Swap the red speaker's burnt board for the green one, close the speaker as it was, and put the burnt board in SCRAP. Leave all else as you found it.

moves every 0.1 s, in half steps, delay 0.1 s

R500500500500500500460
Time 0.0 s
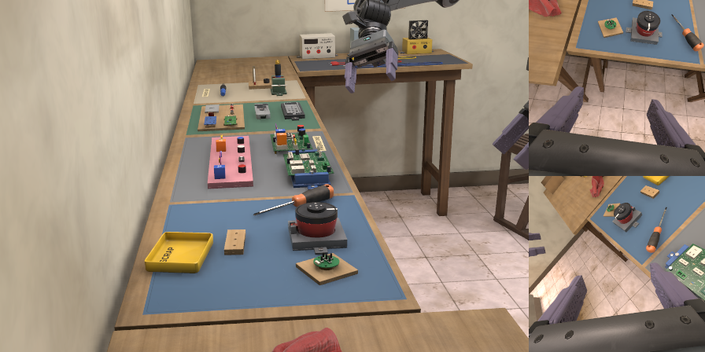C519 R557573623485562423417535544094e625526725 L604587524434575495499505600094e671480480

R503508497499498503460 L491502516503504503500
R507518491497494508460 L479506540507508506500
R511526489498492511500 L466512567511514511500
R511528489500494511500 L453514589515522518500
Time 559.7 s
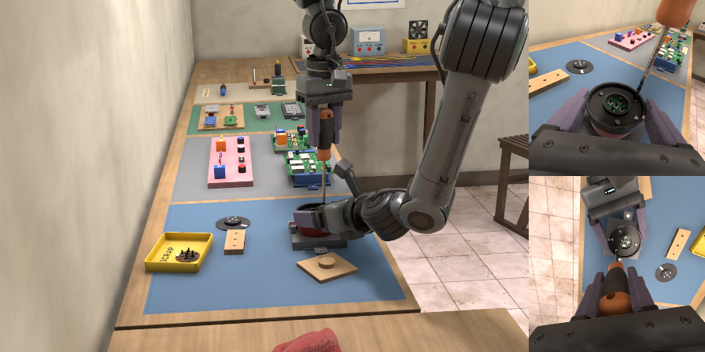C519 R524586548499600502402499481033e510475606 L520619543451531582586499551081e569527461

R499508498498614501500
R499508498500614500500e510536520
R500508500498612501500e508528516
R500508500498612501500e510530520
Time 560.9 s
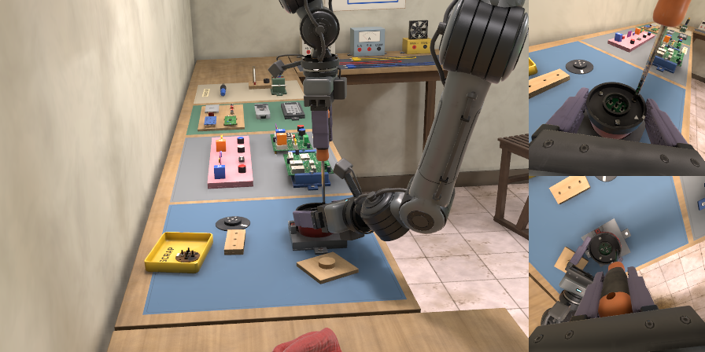C519 R524586548503600500534499594033e515490616 L520619543451531582586499551081e569527461

R502508499500536500500e502502499
R503508501501524502500
hold
hold
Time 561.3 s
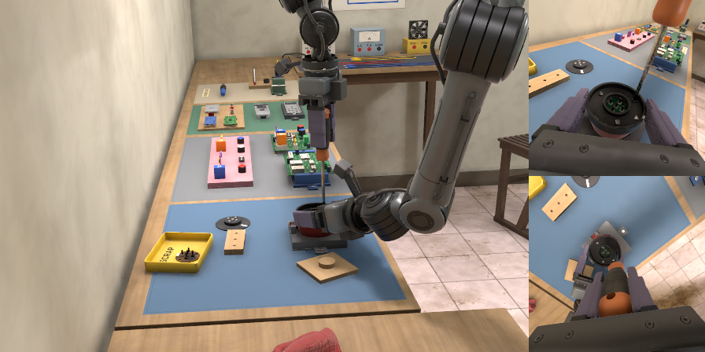C519 R524586548502600500550499587033e515490616 L520619543451531582586499551081e569527462

hold
R500508500500544500500e505510507
R501508502500588500500e503506507
R501508502500604500500e504510511
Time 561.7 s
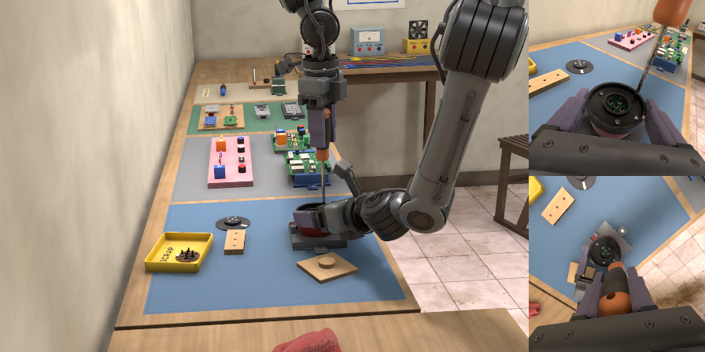C519 R524586548502600499567499574033e515491616 L520619543452531582586499551081e569527462

R501508502500598500500e500504506
R503508501500564500500e498498501
R502508499500528500500e500498500
hold
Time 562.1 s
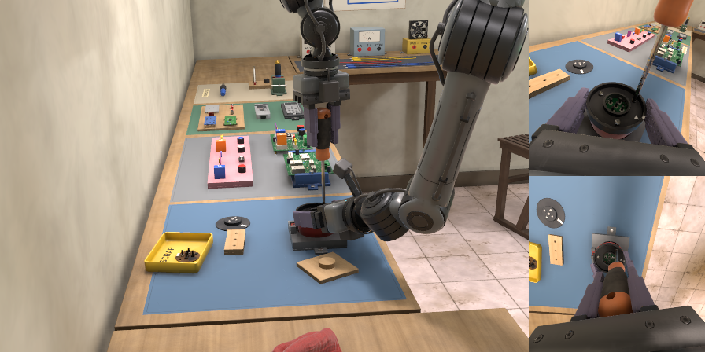C519 R524586548501600498596499529033e515490617 L520619543452531582586499551081e569527461

hold
R503504501500504500500
R503500501500502500500
R501494502
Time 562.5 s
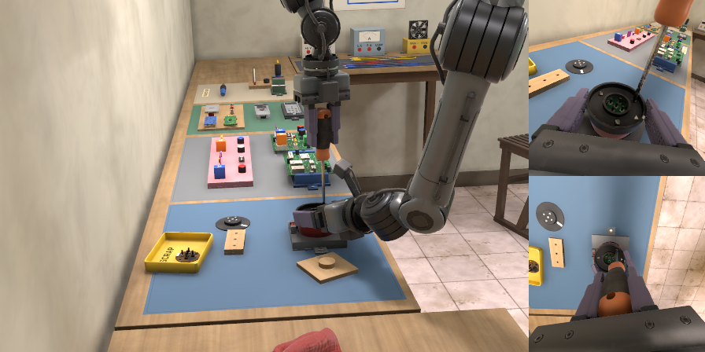C519 R524586548501600498596499529033e515490617 L520619543452531582586500551081e569527461

R500484500500496500500
R500470500500466500500e484466493
R499460498500432500500e474436484
R499458498500416500500e477436481
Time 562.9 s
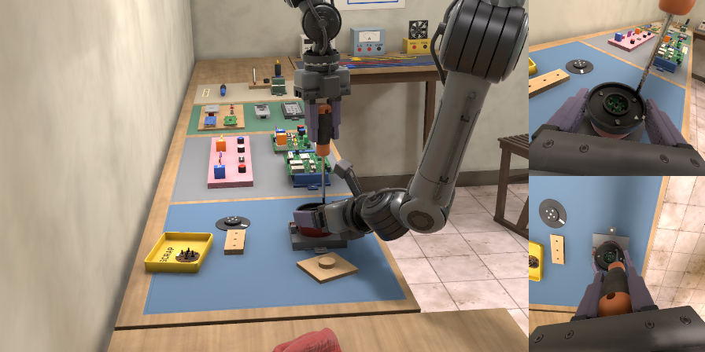C519 R524582548501600498589500545033e512483616 L520619543451531582586500551081e569527461

R500462504498418501500e484448498
R499482524482436509500e498482567
R496500545463452516500e517504643
R497508559454460520500
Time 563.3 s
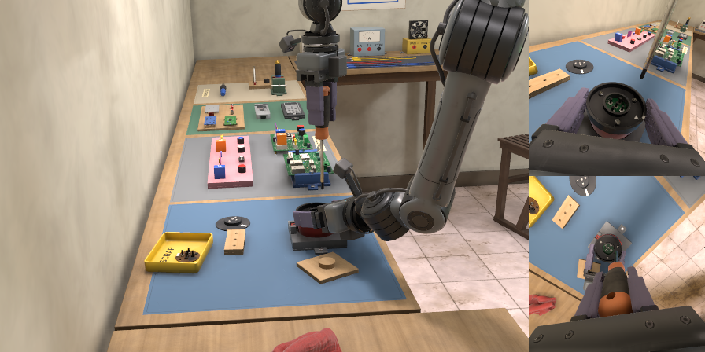C519 R524576551499599489552510585033e511477629 L520619543451531582586500551081e569527461

R496508562451460523500
R496514562455460528500
R494522562463460536500
R491534559473462545500
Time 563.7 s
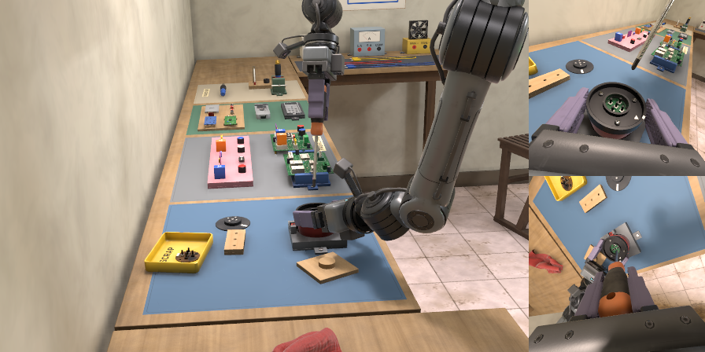C519 R523578564490589456519545587033e527480665 L520619543451531581586500551081e569526461

R489548560483466556500
R487560554495472564500e581556548
R486566546507480568500e576576524
R486570540517488571500e566590498
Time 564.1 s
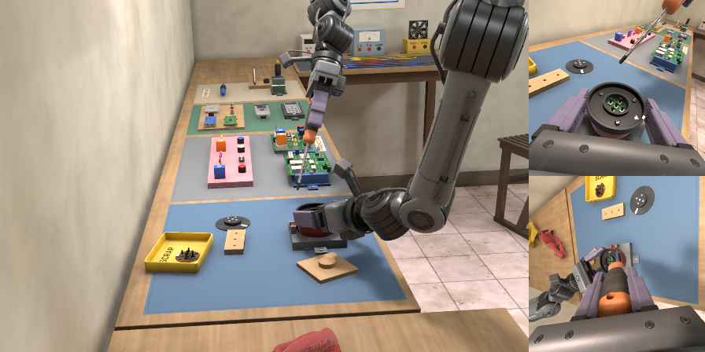C519 R519591577464574443471549582033e543491676 L520619543451531581586500551081e569527461

R485572534521494571500e550598470
R489568528524500566500
R492562523524502561500
R494550517520502550500
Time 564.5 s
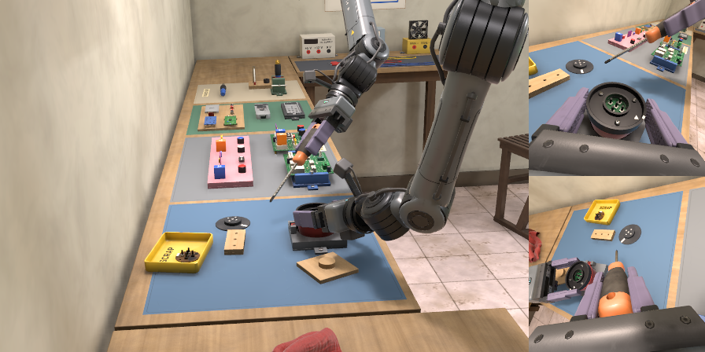C519 R517603582436559451453520586033e553511666 L520619543451531582586500551081e568527461

R497538514515502539500
R497522510509502524500
hold
hold
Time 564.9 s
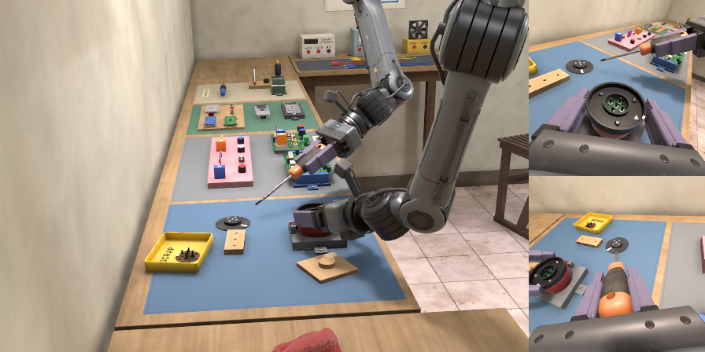C519 R516610585422545456451500587033e558520659 L520619543451531582586500551081e568527461

hold
R500514500500500500508
R500528500
R502532499
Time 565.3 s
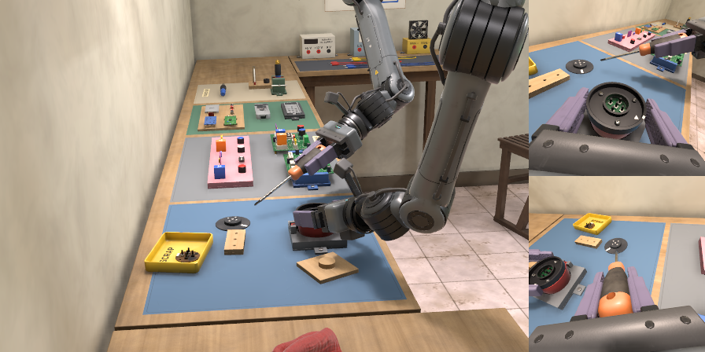C519 R515612585422545456451500587033e559522657 L520619543451531582586500551081e568527461

R503532501
R504532500
R507530502
R510532505499500498500
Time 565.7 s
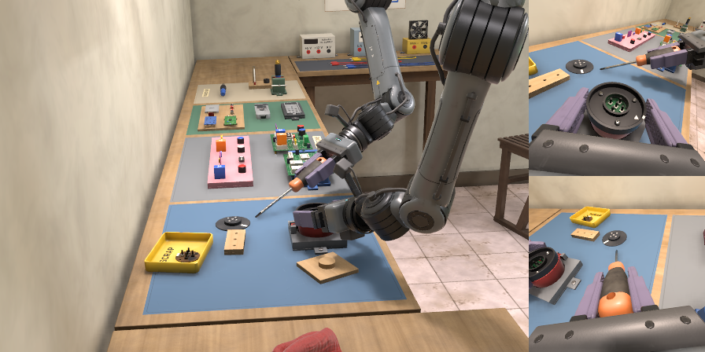C519 R516619585422545456451500587034e562525653 L520619543451531582586500551081e568527461

R510532505
R508532503
R507530502
R508526503
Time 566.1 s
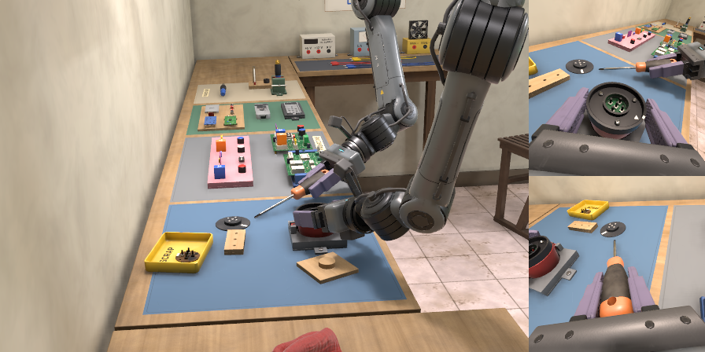C519 R518626586422545456451501587034e566529648 L520619543451531582586500551081e568527461

R505520502
R504512500
R503506501
hold
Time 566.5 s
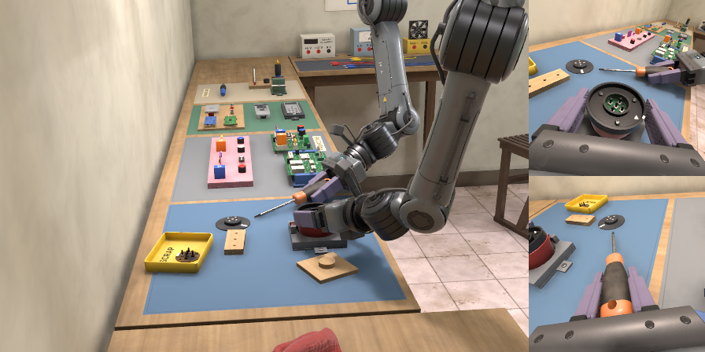C519 R519629586422545456451501587034e568531646 L520619543451531582586500551081e568527461

hold
hold
hold
R500500500502500499510
R500500500502500499506
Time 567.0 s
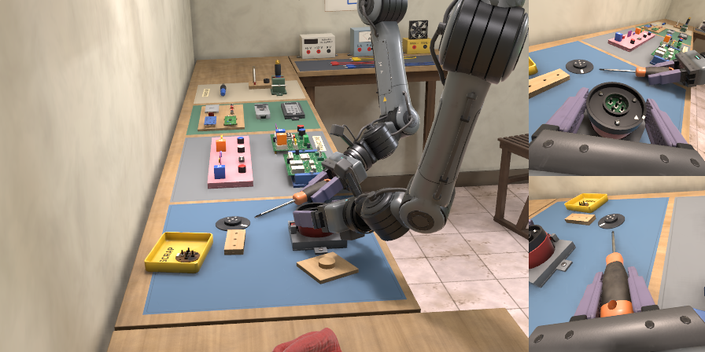C519 R519629587422545456451500587034e567530646 L520619543451531582586500551081e568527461

hold
hold
R499500498
hold
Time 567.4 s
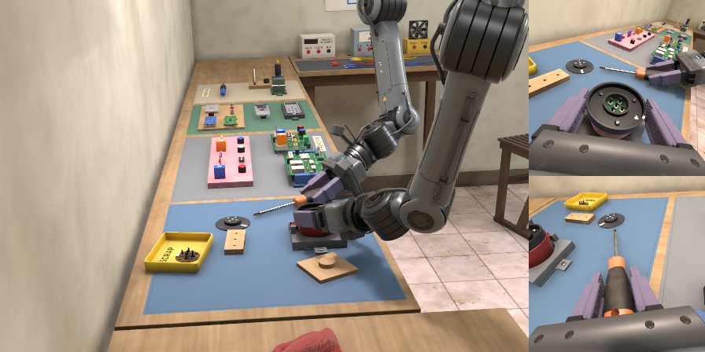C519 R519629587423546456451500587040e567530647 L520619543451531582586500551081e568527461

R499486498e488492507
R499462498e474478527
R484446491501498497500
R457442478502498495500
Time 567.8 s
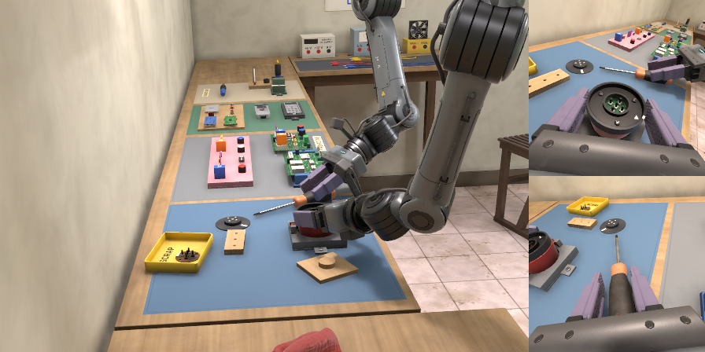C519 R518622586423546456450500587040e562526652 L520619543451531581586500551081e568527461

R432454462503498492500
R415480452506496489500
R406496447508496486500
R403500445508496486500e440478468
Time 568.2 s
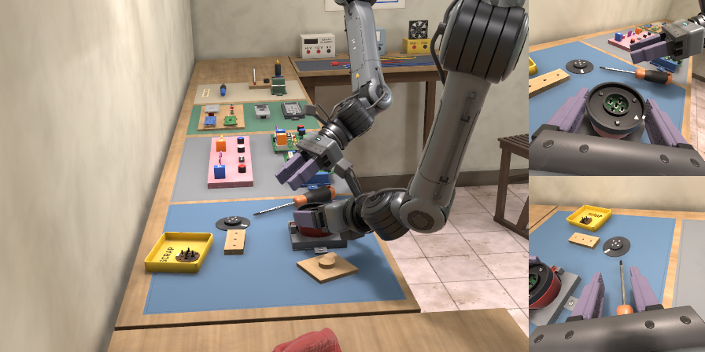C519 R500616576428554457449500586040e550519652 L520619543451531581586500551081e569527461

R406502447506496487500e443480460
R409502448506496489500
R422506455506496489500
R442512467505498491500
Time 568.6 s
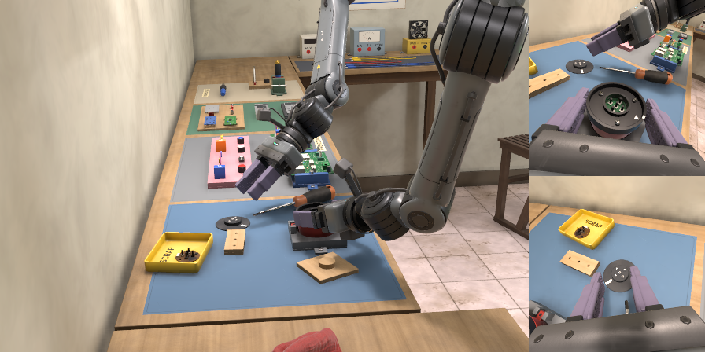C519 R481617564434562457446501584040e539516642 L520619543451531582586500551081e569527461

R465512482504500494500
R488506492
R497500499
hold
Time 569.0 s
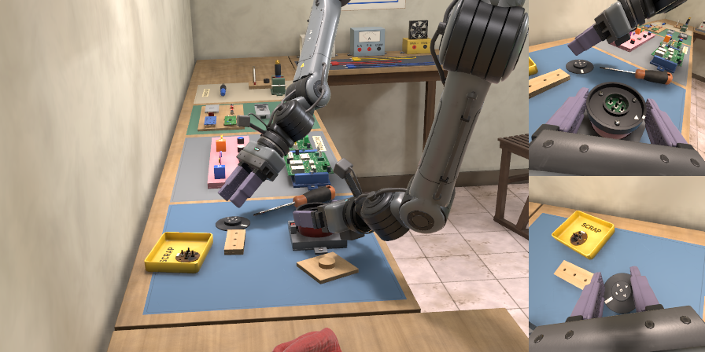C519 R476619562436564458446500584040e538516638 L520619543451531581586500551081e569527461

R500500500
R500510500500498500508
R500524500
R499534498500498500500
R501536497
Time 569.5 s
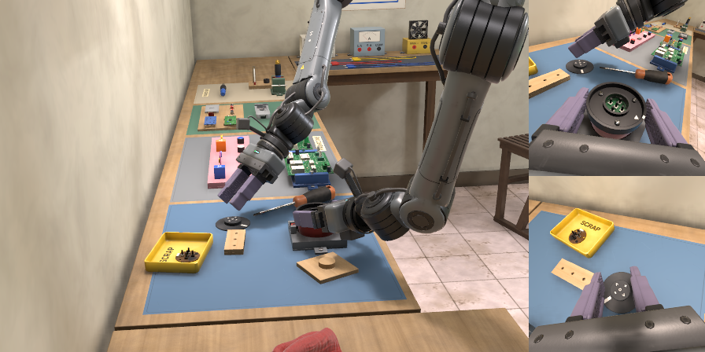C519 R476623562436564458445500584048e539519634 L520619543451531581586500551081e569527461

R500532500
R500524500
R500514500
R500506500
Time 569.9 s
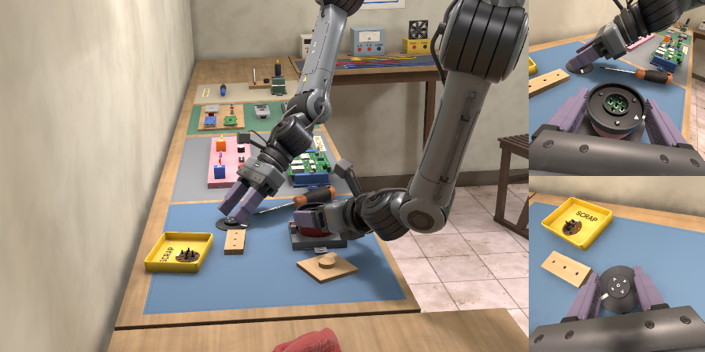C519 R476628561436564457445500583048e541522629 L520619543451531582586500551081e569527461

hold
R502500499
hold
R500500500500500500478
hold
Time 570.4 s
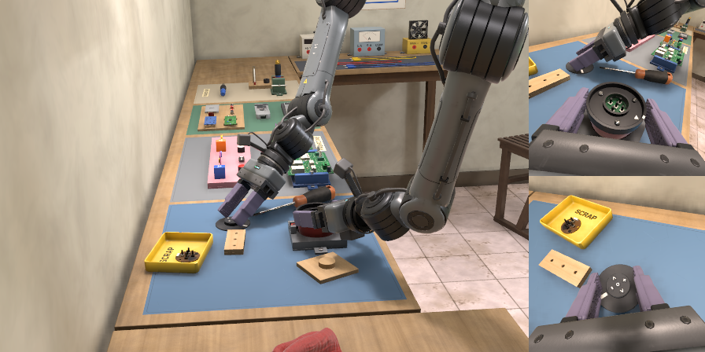C519 R476629562436564458445500583048e542522629 L520619543451531581586500551081e569527461

hold
hold
hold
hold
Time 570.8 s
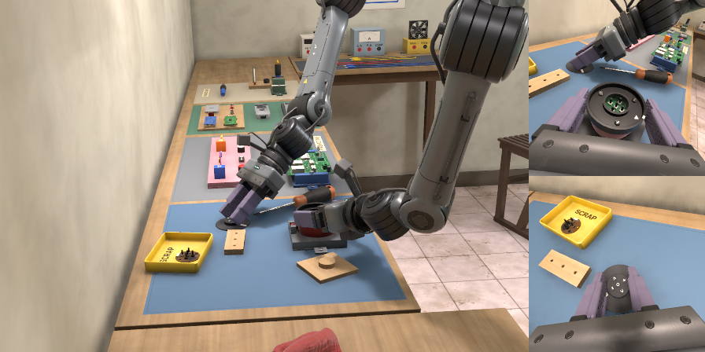C519 R476629562436564458445500583032e542522629 L520619543451531581586500551081e569527461

R502494499
R500482500
R498464501
R498442501
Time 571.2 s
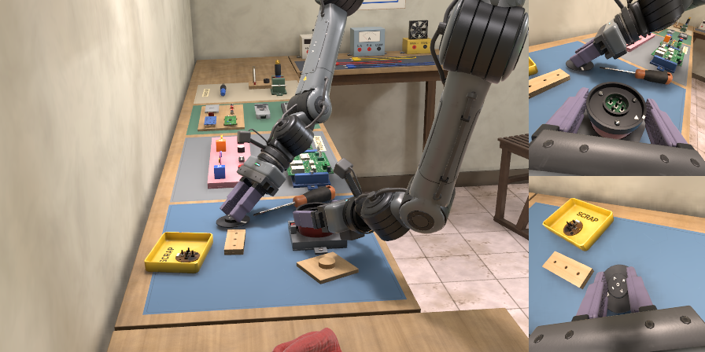C519 R476624562436564458445500583030e540520633 L520619543451531582586500551081e569527461

R510426494500494500500
R530418484500486500500
R557436471500478500500
R582466457500470500500
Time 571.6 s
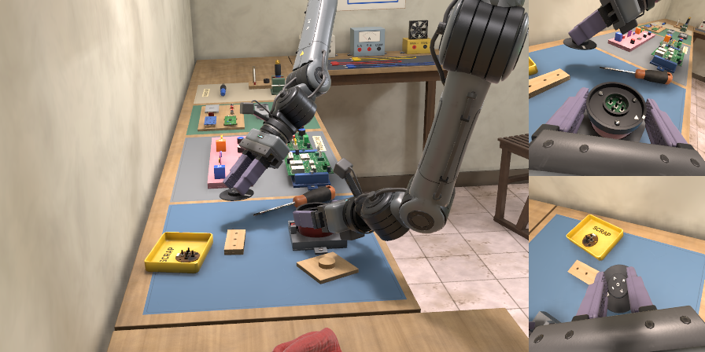C519 R482609558440564452437500578030e535511646 L520619543451531581586500551081e569526461

R597490447499464498500e491490506
R601498445499462498500e492496497
R600500448498462501500e494500491
R601502450498462501500
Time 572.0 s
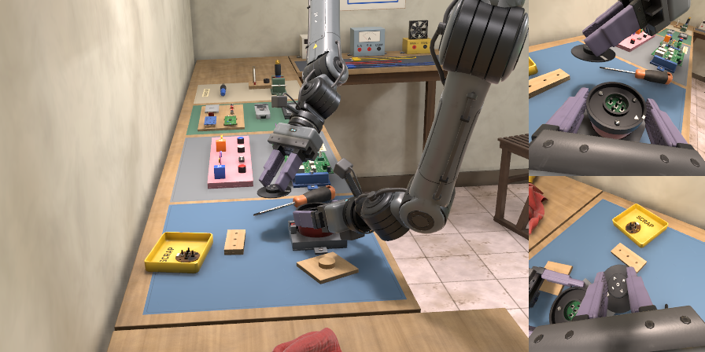C519 R504607548456564438418500558030e534509646 L520619543451531581586500551081e568527461

R586502458500468500500
R567504467500476500500
R541504480499484498500
R518502491
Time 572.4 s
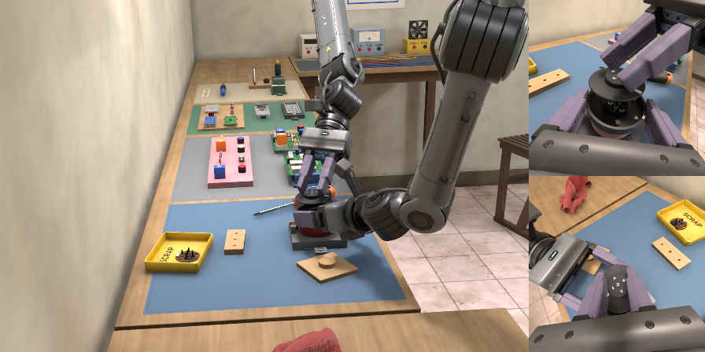C519 R519608540469564430409500541030e534510643 L520619543451531582586500551081e568527461

R503500497500498500500
R500500500
hold
R498506501500500500492
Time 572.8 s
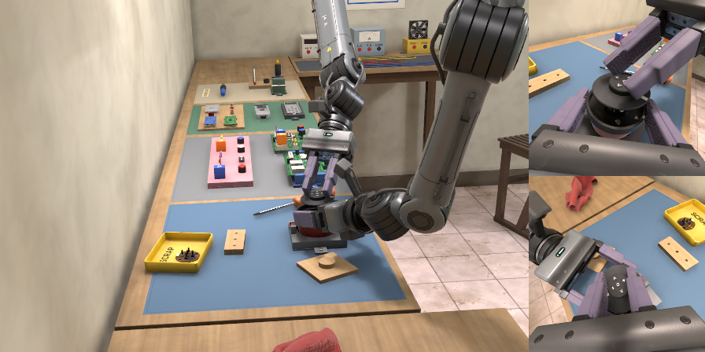C519 R520608540469564430409500540030e533510643 L520619543451531581586500551081e568527461

R497516499
R499522498
R499522498
R500518500
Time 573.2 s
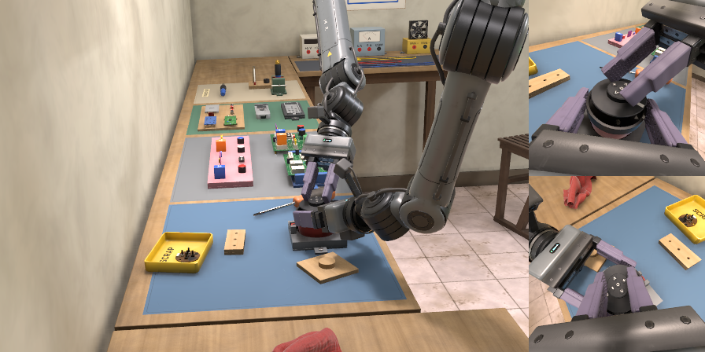C519 R519612540469564430408500540032e535513641 L520619543451531581586500551081e568527461

R501516502
R500514500
R499514498
R499516496
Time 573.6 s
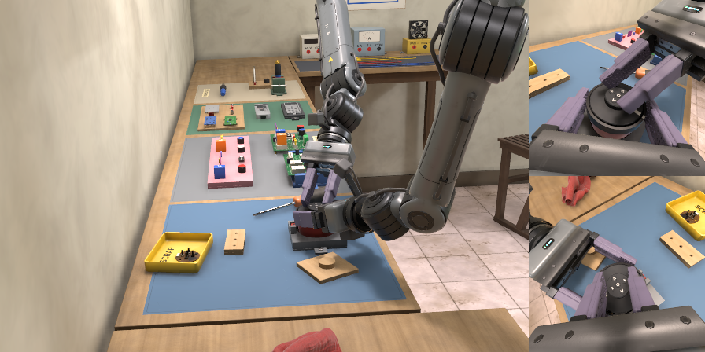C519 R519614540469564429409500540034e536514640 L520619543451531581586500551081e569527461

R499520496
R499524496
R498522494
hold
hold
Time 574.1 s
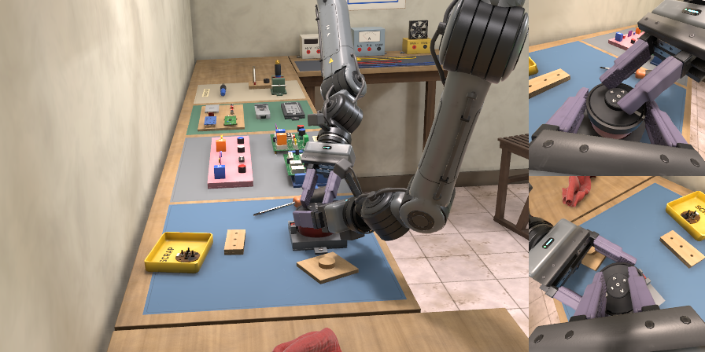C519 R519614540469563429409501540035e536514640 L520619543451531581586500552081e569527461

R499516496
R499510498 L500502500
R500502500
R501498502
R501496502
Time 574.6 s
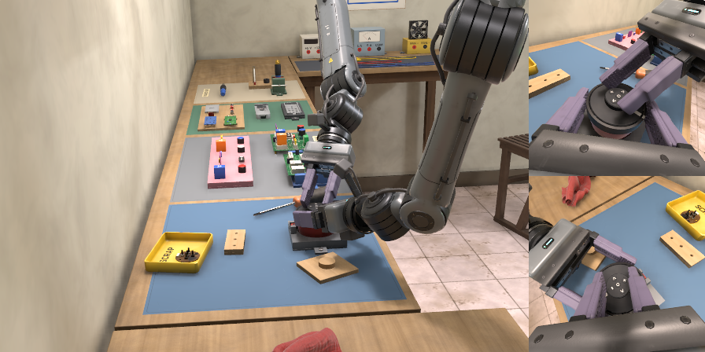C519 R519614540469564429409501540035e536514640 L520619543451531581586500552081e569527461

hold
hold
R500500500
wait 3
R501500502500500500526 L500502500500500500513
hold
hold
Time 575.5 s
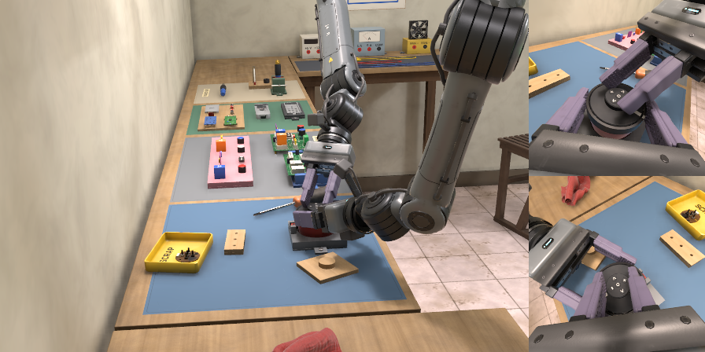C519 R519614540469564430409501541035e536514640 L520619543451531581586500552081e569527462

hold
L500500500
hold
hold
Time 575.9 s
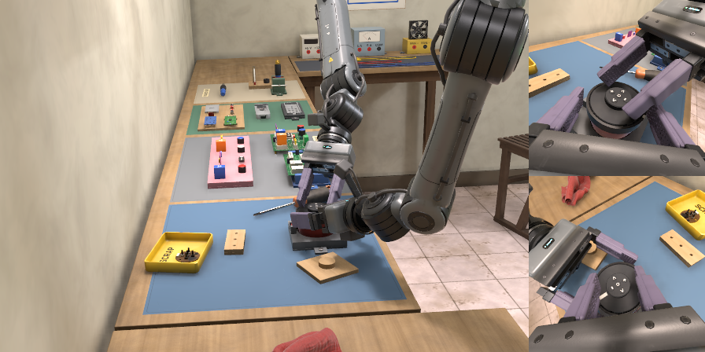C519 R519614540469564430409500540061e536514640 L520619543451531582586500552094e569527462

hold
R500490500 L502494495
R501466502 L510478481497500499500
R504442509 L517460467495498498500
